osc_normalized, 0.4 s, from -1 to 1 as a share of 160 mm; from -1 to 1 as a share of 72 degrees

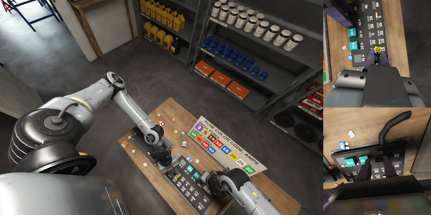R 380 -73 95, 0 3 -100, 19 -98 -3, 37. L 274 45 104, 10 -56 -82, -98 8 -17, 18. Base. Camera 196 55 893, 26 40 -88, 84 -55 0

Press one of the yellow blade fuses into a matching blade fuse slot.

[-0.155, 0.214, 0.136, 0.228, 0.043, -0.001, 0.67, 0.161, 0.090, 0.057, -0.149, 0.118, 0.174, 0.82, 0.000, 0.000, 0.000]
